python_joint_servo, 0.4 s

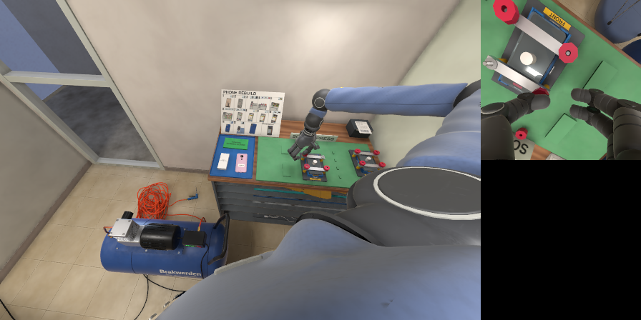R joints 56 82 -82 104 -67 -11 24, 534 -652 82, 0 -1 -100, 8 100 -1, 32, tips 0 -29 159, 15 25 160, -15 26 160. Torso joints 930. Base. Head -28 52. Camera 119 -45 879, 54 -28 -79, -47 -88 0
arm.servo_j([0.984, 1.429, -1.426, 1.819, -1.167, -0.197, 0.424])
arm.gripper.move(0.032)
arm.move_thumb(0.000, -0.029, 0.159)
arm.move_index(0.015, 0.025, 0.160)
arm.move_middle(-0.015, 0.026, 0.160)
torso.move(0.930)
base.move(0.000, 0.000, 0.000)
head.move(-0.488, 0.907)

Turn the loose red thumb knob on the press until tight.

arm.servo_j([0.973, 1.441, -1.420, 1.773, -1.149, -0.167, 0.368])
arm.gripper.move(0.031)
arm.move_thumb(0.000, -0.028, 0.161)
head.move(-0.487, 0.907)
